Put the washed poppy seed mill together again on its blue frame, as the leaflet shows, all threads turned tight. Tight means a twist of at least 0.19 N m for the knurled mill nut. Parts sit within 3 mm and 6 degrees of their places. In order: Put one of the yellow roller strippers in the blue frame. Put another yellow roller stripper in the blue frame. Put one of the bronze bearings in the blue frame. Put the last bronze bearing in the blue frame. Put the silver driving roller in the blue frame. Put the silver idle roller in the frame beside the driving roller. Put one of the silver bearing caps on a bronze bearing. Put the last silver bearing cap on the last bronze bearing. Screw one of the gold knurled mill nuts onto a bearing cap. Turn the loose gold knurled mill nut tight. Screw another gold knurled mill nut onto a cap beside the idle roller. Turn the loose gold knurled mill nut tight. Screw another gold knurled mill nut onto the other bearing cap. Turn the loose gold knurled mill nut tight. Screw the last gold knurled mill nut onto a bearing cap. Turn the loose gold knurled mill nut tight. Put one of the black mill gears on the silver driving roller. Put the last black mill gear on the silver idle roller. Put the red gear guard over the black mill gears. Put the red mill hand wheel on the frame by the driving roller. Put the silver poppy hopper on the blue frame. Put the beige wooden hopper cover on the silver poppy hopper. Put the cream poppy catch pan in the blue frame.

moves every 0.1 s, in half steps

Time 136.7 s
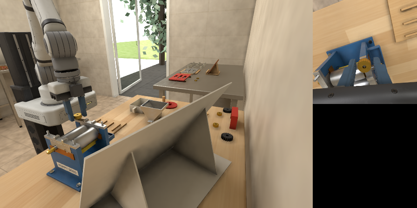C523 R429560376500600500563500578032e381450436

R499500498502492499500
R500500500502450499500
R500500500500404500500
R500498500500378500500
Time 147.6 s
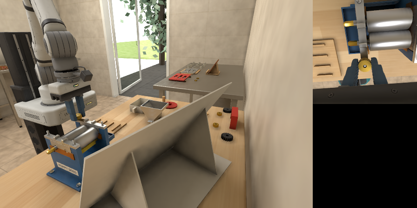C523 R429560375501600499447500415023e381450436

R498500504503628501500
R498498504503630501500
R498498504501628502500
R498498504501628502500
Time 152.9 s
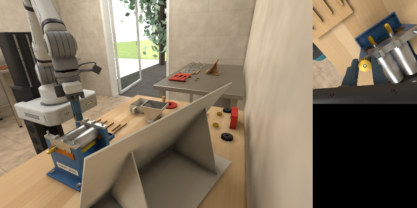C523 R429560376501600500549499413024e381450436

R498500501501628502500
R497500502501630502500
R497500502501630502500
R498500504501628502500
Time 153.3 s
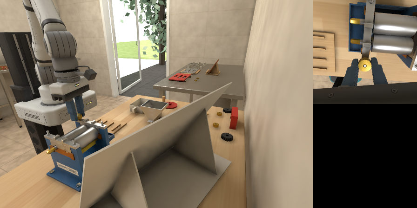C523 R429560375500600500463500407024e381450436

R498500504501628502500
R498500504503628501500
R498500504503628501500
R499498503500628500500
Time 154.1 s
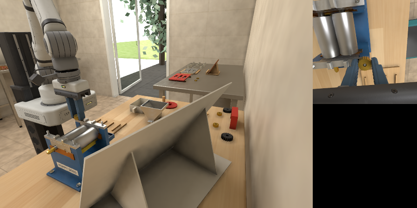C523 R429560376501600500417501555024e381450436

R498500501501616502500
R497500499501592502500
R497500502500574500500
R497500502500568500500
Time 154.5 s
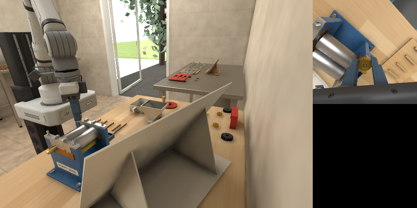C523 R429560376501600500469500595024e381450436

R498500501500568500500
R499500503501566502500
R499500503501566502500
R499500503501564502500
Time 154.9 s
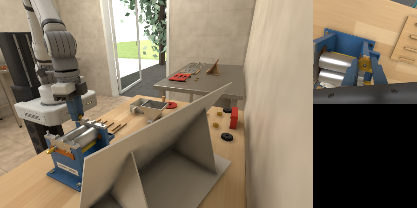C523 R429560375500600500514500599024e381450436

R499500503500552500500
R499500503500530500500
hold
hold
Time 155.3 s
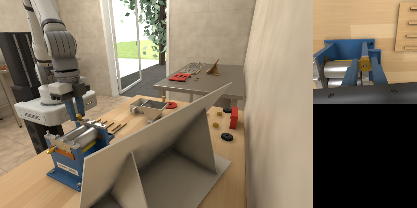C523 R429560376500600500538500593024e381450436

hold
R501500502502500499510
R501500502502500499509
hold
hold
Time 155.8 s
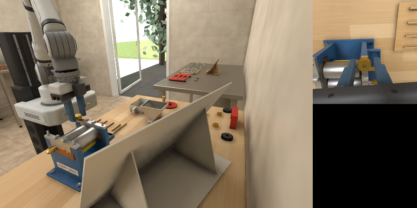C523 R429560376501600500538500593033e381450436

hold
hold
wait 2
R500482500
R500464500
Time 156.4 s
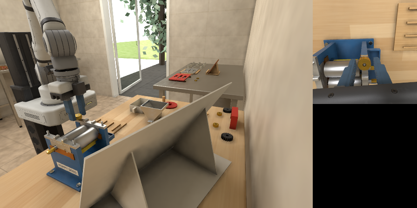C523 R429558376501600500538499593033e381450436

R498454501
R498460501
R502474499
hold
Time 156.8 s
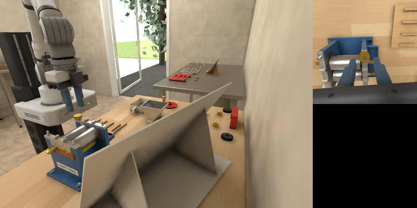C523 R429551376501600500538500593033e379448439

R500500500
hold
hold
B502500500
B510500500
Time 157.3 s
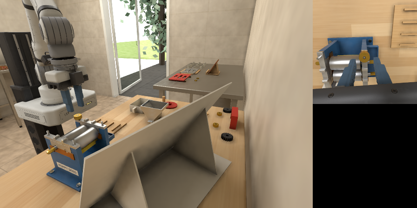C523 R429551376501600500538500593033e379448439

B520500500
B530500500
B538500500
B543500500
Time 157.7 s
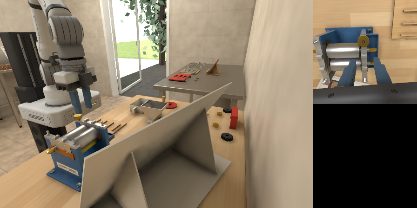C523 R439551371501600500538500593033e389448435

B546500500
B546500500
B543500500
B537500500
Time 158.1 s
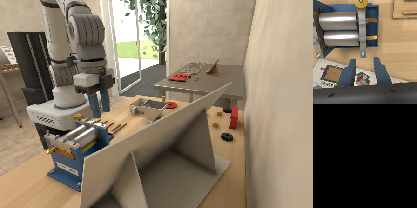C523 R456552364501600500538500593033e405448427

B528500500
B518500500
hold
hold
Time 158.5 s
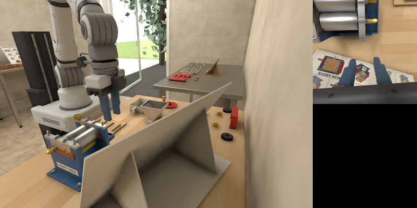C523 R463552360500600500538500593033e413448424

hold
R511502510500498500515
R526506521
R546508537500492500500
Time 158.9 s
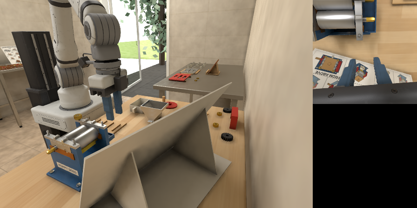C523 R466552362500600500537500593033e414448424

R561512549500486500500
R573514557500482500500
R577516562500480500500
R578516564500480500500
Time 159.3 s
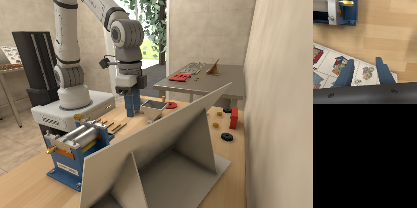C523 R479555373500600500526500597045e420450426

R580516564502480499500
R580516564502480499500
R578516564502480499500
R575514561499480498500
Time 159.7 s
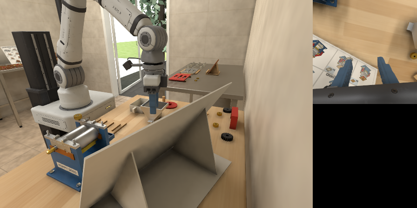C523 R496558386500600500512500599048e429453428

R569514555499484498500
R555510543500490500500
R536508529502496499500
R517504515
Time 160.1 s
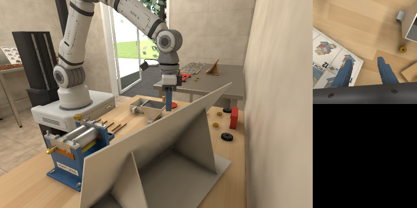C523 R507560394500600500504500600048e436456431

hold
hold
hold
R514502510500496500500
R531506522500492500500
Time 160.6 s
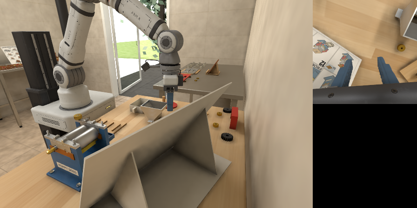C523 R509561396501600500503500600048e437456431

R557512539500480500500
R574516552500466500500
R585518561500456500500
R590518565500450500500
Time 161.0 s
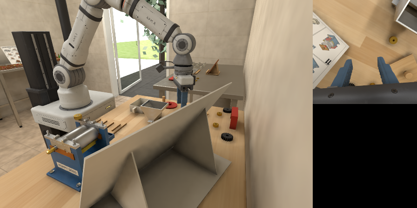C523 R523564405500600500482500598048e447462433

R590516565500448500500
R590518565499448498500
R590518565501448497500
R590520565502448499500
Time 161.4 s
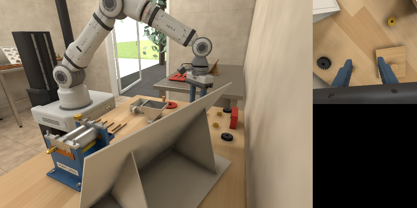C523 R542567418500600500448500586048e459472438

R592522564502450499500
R592526564500450500500
R590528565499448498500
R587534563501450497500
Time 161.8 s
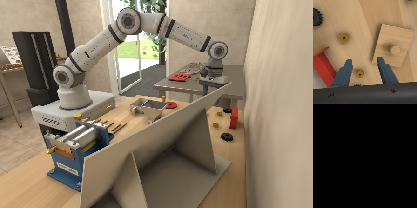C523 R561572430499600500421500562048e473488443

R581544557502456499500
R570550548500466500500
R544552531500480500500
R520544516
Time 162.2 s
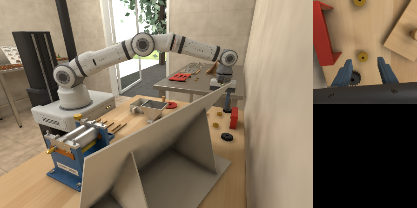C523 R575581440499600500409499540048e484509447

R504526502
R503510501501500497500
hold
hold
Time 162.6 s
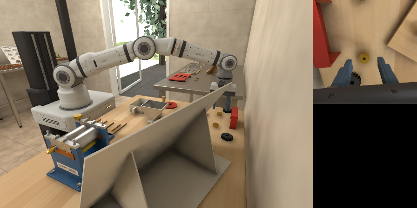C523 R576585440500600500408500540048e484511448

R499498498
R499504498
R501514497
R502526499
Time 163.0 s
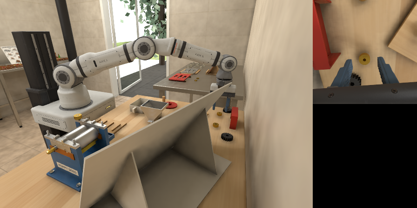C523 R576587440500600500408500540048e484511447

R500534500
R500534500
R500526500
R500516500
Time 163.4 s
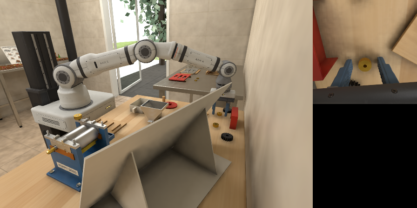C523 R576593440500600500408500540048e485514447

hold
hold
R498500501500500500460
R500500500500500500460
R500500500500500500460
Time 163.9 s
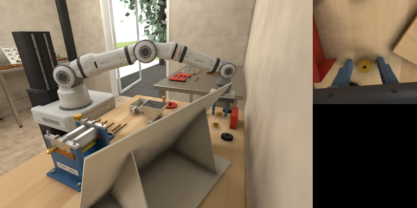C523 R576593440500600500408500540044e485515447

R499500498500500500460
R497500499500500500466
hold
hold
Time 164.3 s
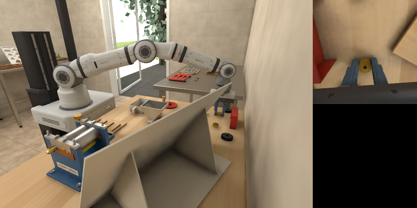C523 R575594440500600500408500540024e485514447

hold
R500480500
R495462496500498500500
R474444481500486500500
R446440466500472500500
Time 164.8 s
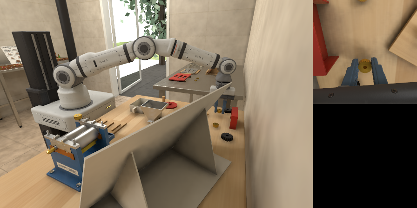C523 R574588439500600500407500537024e483509447

R427440454500448500500
R417446449500426500500
R413454444501412502500
R412456443501408502500
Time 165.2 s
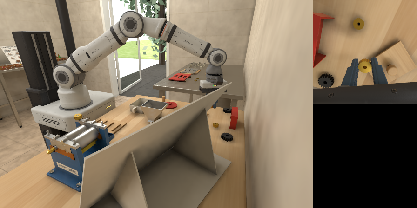C523 R558577429501600500400501491024e472486442

R412458443499408503500
R412460443498408501500
R412464443500408500500
R412466443500408500500
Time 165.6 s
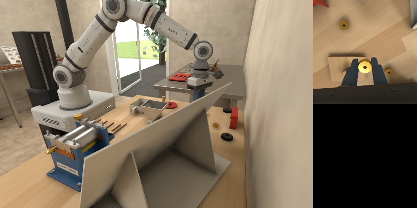C523 R540569418501600500426501433024e458471438

R413466444501410502500
R413466444499410503500
R415468443498410501500
R415470443500412500500
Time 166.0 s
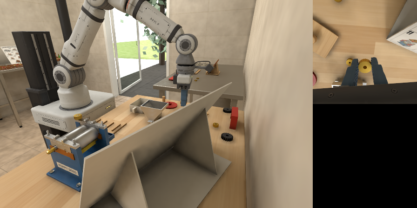C523 R522563407500600500480500402024e445460434

R414472446500412500500
R416472445500412500500
R416474445498414501500
R416474445498414501500
